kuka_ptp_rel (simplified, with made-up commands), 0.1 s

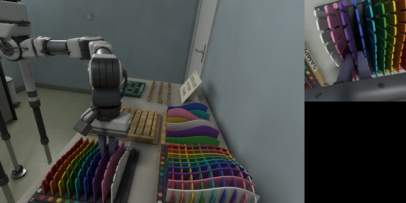R joints 1 96 92 68 83 90 22, 763 -363 64, 0 -1 -100, -100 2 0, 12. Torso joints 566. Base. Camera 885 -706 397, -4 90 -43, 99 9 10

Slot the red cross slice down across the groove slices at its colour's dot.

PTP_REL {A1 0.13, A2 0.85, A3 -0.51, A4 -0.60, A5 -0.61, A6 0.91, A7 -0.12}
